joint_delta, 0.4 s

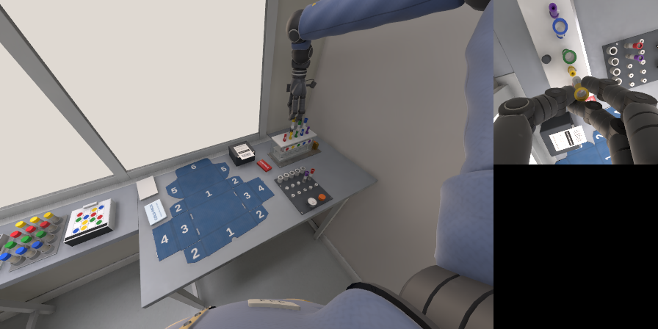R joints 126 33 -134 86 -76 34 -45, 838 -349 260, -11 -3 -99, -99 2 11, 0, tips 0 -10 176, 15 16 179, -15 -1 173. Torso joints 749. Base. Camera 139 -18 667, 70 -10 -71, -14 -99 0

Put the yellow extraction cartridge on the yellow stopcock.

R486512504500516489506500t500509496i500481492m500500500 B500500500
